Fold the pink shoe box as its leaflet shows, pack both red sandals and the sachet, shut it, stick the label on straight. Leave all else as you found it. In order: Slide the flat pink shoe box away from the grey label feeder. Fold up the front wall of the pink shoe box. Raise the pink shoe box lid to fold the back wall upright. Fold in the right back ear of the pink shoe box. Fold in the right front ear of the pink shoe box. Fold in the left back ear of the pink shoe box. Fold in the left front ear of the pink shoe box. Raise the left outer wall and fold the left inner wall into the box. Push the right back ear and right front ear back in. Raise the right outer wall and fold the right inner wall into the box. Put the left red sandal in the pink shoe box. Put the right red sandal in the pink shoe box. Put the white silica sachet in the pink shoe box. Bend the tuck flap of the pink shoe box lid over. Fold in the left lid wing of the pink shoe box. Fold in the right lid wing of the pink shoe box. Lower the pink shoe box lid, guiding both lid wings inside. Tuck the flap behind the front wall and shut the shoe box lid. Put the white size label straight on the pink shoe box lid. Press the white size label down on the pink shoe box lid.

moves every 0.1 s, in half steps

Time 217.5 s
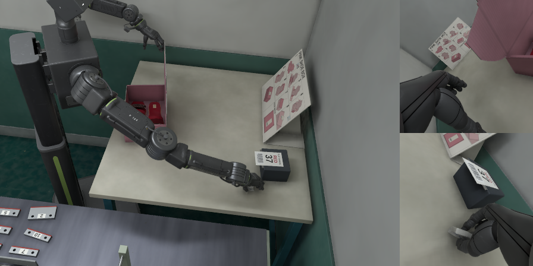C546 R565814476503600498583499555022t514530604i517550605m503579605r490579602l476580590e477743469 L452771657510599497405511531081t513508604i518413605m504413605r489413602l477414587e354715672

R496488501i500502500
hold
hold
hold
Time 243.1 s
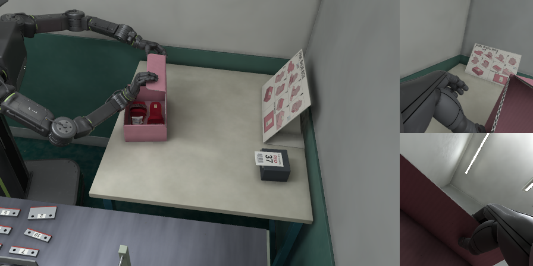C546 R465746564599486508486401499000t512533603i518545604m504544605r490545602l477565592e379767501 L462763624545558432414507449065t514501604i518423606m504423605r490422602l477421590e355747675

L502498465500546500500t501502500
L502498465500546500500
L504498466500546500500t500502500
L506498464500546500500
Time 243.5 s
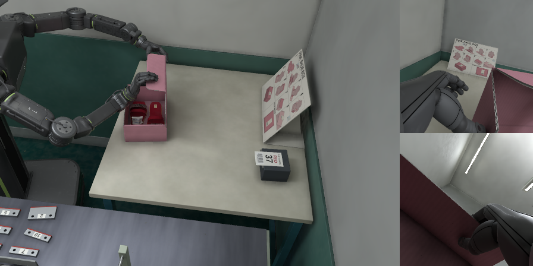C546 R465746564599486508486401499000t512533603i518545604m504544605r490545602l477565592e380767501 L462763618527558423404507471065t513500604i518423606m504423605r490422602l477421590e357743673

L505498462497546499500
L504498460497546499500t501501500
L506498459497548499500
Rt503512495i499497499m500485491r501495498 L506498459499548498500
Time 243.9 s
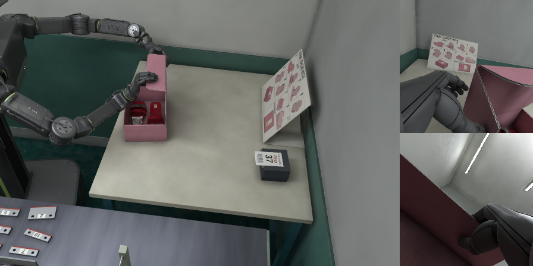C546 R465746564599486508487401499000t512533603i518545604m504544605r490545602l477565592e380767501 L463763612507557418400506496065t512501604i518423605m504423605r490422602l477421590e363746666

L504498460499546498500t501500500
L500498466499534498500t501499500
hold
L495500487t502498500i501504500
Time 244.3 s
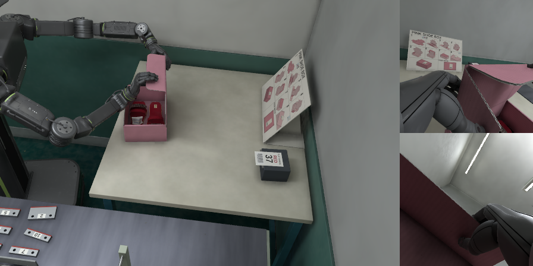C546 R465746565599486508486401499000t512533603i517545604m504544605r490545602l477565592e379767501 L463763608493557418401507513068t512501604i517420605m503421605r490421602l477421590e369746655

Lt502497500
Lt502497501i501505501m500502501
Lt502497501i501506501
Rt502509497i500498500m501489494r500497499 L497500497
R499504503t501503499i500499500m500496498r500499500 L495498508t502496500i502507501m501503500
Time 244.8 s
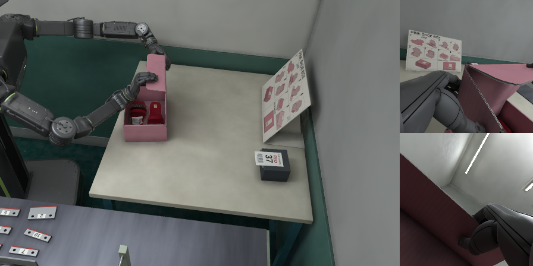C546 R465746565599486509486401499000t512533603i517545604m502544605r490545602l477565592e379767501 L463763608493557418401507514067t513501604i517420605m503422606r490421602l477421590e369746655

R496504501t500499500i500501500m501500500r500501500 L495496521t501492501i501507501m501502500r500505500l500504501
R489502500m501501500l500502500 L493494537t501484501i500510501m500504500
R480500499t500498500i500502499m501501499r500501499l500503500 L491492550t501480500i499511501m500505500l500503501
R456492497t500497500i500502499m501501499r500501499l500503500e484516480 L488488577t500489500i499508501m500502500
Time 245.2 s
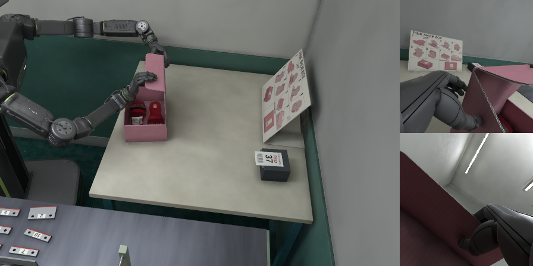C546 R463747565599487509487401499004t512532603i517549604m503548606r489549602l477568592e379767500 L463762614492557418401507514046t513485605i517426606m504426606r490426602l477425591e369745656

R434486495t500493500i500505500m500505499r500505499l500506500e473524469 L485484596t500495499i500508500m500504500r500506500l500505500
R426482490503500501500t500487501i500513501m501514499r500511500l500508499 L482484594t500511499i500499499m500502499r500501500l500501500
R430482486505500502500t500483501i500521501m500516500r501516500l500511497e469528469 L480484582501500497500t500516499i500492499m500496499r500494500l499494498
R450488476514500508500t501481501i500527499m500517501r500517500l500512496e469532480 L475490559505500496500t500513500
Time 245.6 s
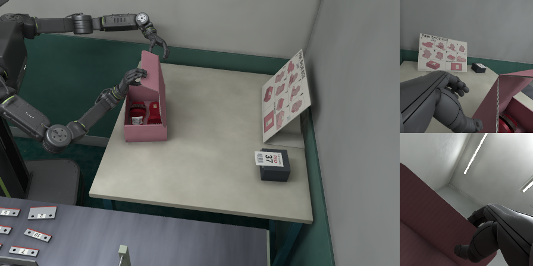C546 R453744563599488509488401497035t512517604i517566605m504562605r490563602l477579590e375771494 L461760628493557418401508514057t513495604i517426605m504425605r490425602l477423591e367743660

R469494469521500516500t501481500i500524498m500518500r500518500l500513493e472532487 L472494540506500493500m500496500l500496499
R485500461529502521500i500508500m500513500r500515499l500508496 L467500521509500490500e465512548
R496506455533502526500i500498501r500511499l500504498 L465502509508500488500e463516548
R503508452536502527500t500498500r500503500e478524498 L466504500510500488500e462514546
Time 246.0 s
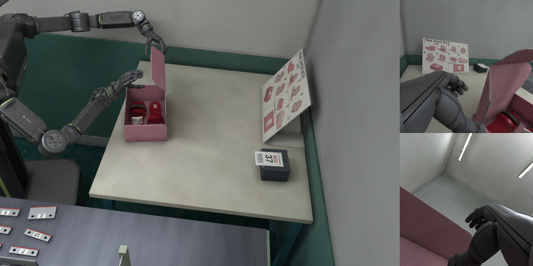C546 R450745557600499507500402483064t513501604i517579605m503577605r490581601l477588586e370775492 L456760632496561421402512514063t513499605i517423605m504423605r490422602l477421590e362745667

R508508452537500529500r500498501e475530501 L466504496508500488500
R508508454536500527500l500499501 L468504495508500488500
R508508454534500528500l500497502 L468506495508500488500
R508508454534502528500l500497502 L468504495508500486500
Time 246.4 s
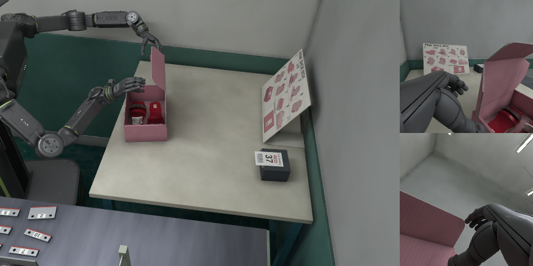C546 R452747550599512508515408464064t513501604i517578605m503578605r490578602l477586587e367779491 L452761632500565424403518515063t513499605i517423605m504423605r490422602l477421590e356747674

R510508453534502528500l500497502 L468504495508500488500
R510508453534502528500l500497502e488514502 L468504495508500488500
R510508453534502528500l500497502e483518506 L468504495508500488500
R508508454534502528500l500497502e486518508 L468504495508500488500
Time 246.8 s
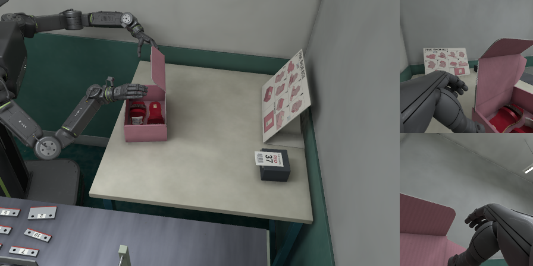C546 R454749543596526511528419448064t513501604i517578605m503578605r490578602l477582589e365781491 L447762631505568427404523515063t513499605i517423605m504423605r490422602l477421590e351748679

R508508454534500528500l500497501e489512504 L468504495508502488500
R508508454533500526500e489512506 L467504493508502488500
R510508453533500526500e490516512 L470504494508502488500
R510508453534502528500 L469504492508500488500
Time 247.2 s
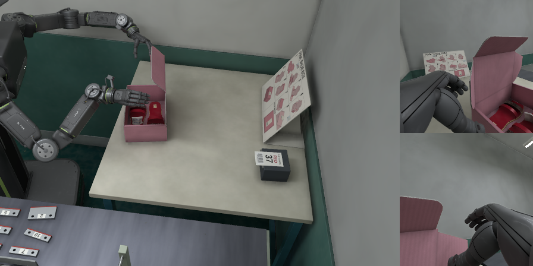C546 R456751536591537517539435435064t513501604i517578605m503578605r490578602l477576591e362783492 L443763631509571431406529517063t513499605i517423605m504423605r490422602l477421590e346749682

R510510452534502528500 L470504494508500488500
R511510449535502530500 L467504493508500488500
R512510446537502529500 L467504493510500486500
R514510446537502531500 L466506489511500485500
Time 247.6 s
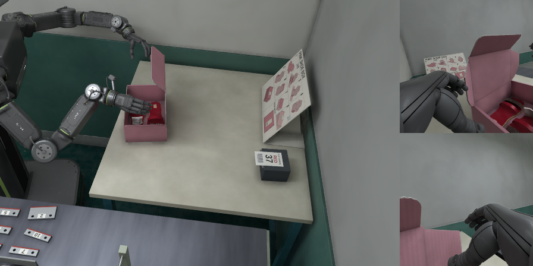C546 R458753529585547525547456424064t513501604i517578605m503578605r490578602l477576591e362784492 L439764630515574434408534518063t513499605i517423605m504423605r490422602l477421590e341749686

R514510446538500533500 L466506485511500485500
R514510448535500532500 L469506480513498484500
R515510449534500528500 L472504472513498484500
R515510456527502522500e511484489 L478504465513496482500
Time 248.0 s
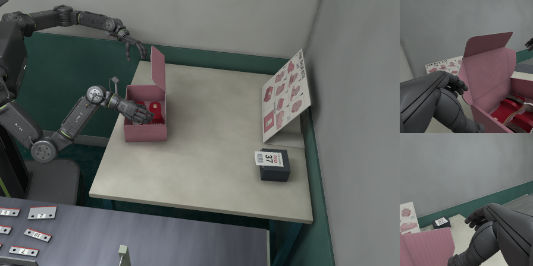C546 R460755521576555535553480417064t513501604i517578605m503578605r490578602l477576591e364782491 L434766627522577440411541520063t513499605i517423605m504423605r490422602l477421590e337749688

R515510460522502519500 L484502459511496483500
R515508466516502515500 L492502452511494483500
R515506473512500510500 L498502443513492484500
R519506478 L504502426514490482500
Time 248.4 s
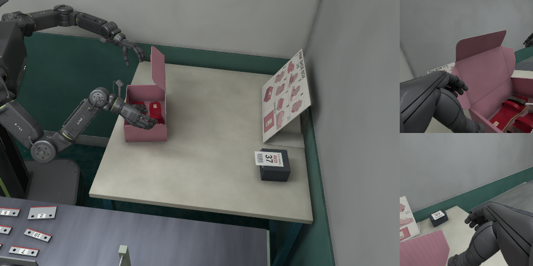C546 R463757516572557540553492416064t513501604i517578605m503578605r490578602l477576591e365780490 L434766620530579446414547520063t513499605i517423605m504423605r490422602l477421590e337748688

R523506481 L512500408518488478500
R526506479 L519500390518484474500
R528508479 L521500381521482471500
R528508479 L524498376520480469500e563582401
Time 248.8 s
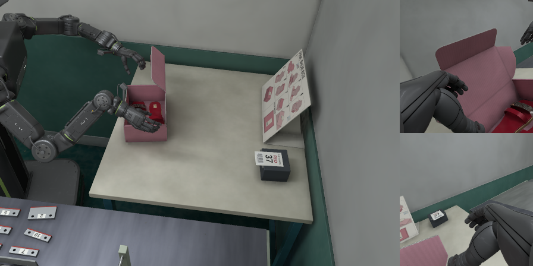C546 R467758513571557540553493416064t513501604i517578605m503578605r490578602l477576591e366779489 L437767603544579457419555519063t513499605i517423605m504423605r490422602l477421590e344757680

R529508481 L524498376520478469500e563576391
R529506481 L523498374520478469500
R529506481 L523500374522480468500
R529506481 L523500374523480470500
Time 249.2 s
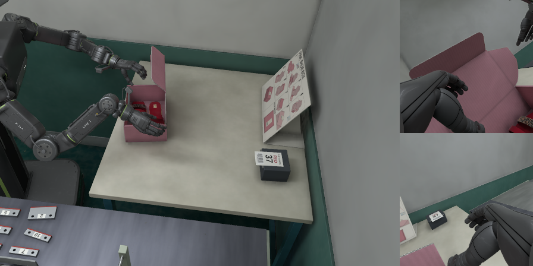C546 R472759510571557540553493416064t513501604i517578605m503578605r490578602l477576591e368777490 L442767584560574472427566517063t513499605i517423605m504423605r490422602l477421590e354769663

R529508481 L523502374523480470500
R529508481 L522504372523480470500e539530359
R530508482 L523504374523480470500e534516359
R532508488 L530504382522482473500
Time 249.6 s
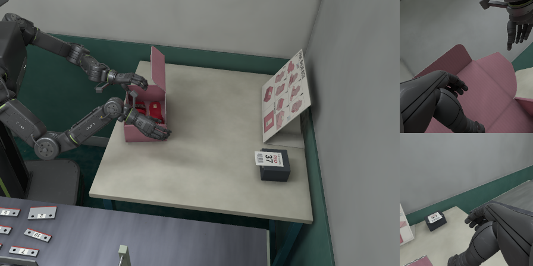C546 R477761507571557540553493416064t513501604i517578605m503578605r490578602l477576591e369775490 L447768565573567487436574518063t513499605i517423605m504423605r490422602l477421590e361774641

R540508498 L543502398521484475500
R553510516 L566502432514490482500
R561514532 L583500464e537448435
R549510535 L571500490e534448466
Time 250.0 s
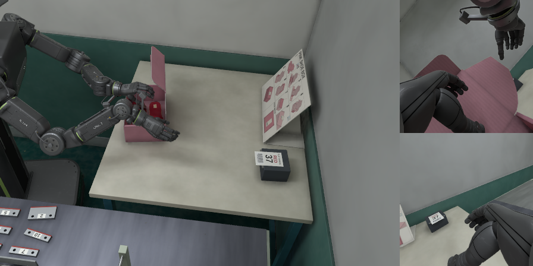C546 R486763509571557541553493416064t513501604i517578605m503578605r490578602l477576591e374772494 L457768553580560496442579520063t513499605i517423605m504423605r490422602l477421590e365772624

R529504525
L517498506
hold
hold
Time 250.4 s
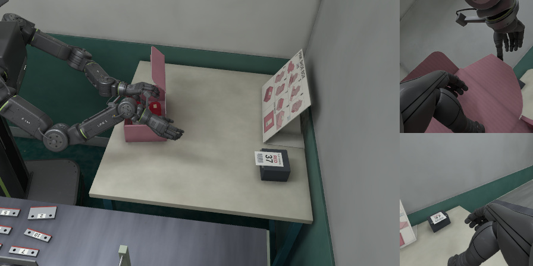C546 R488763511572557540553493416064t513501604i517578605m503578605r490578602l477576591e376771497 L461768554580560496442579521063t513499605i517423605m504423605r490422602l477421590e368767622

hold
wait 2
R497496503
L497498503
hold
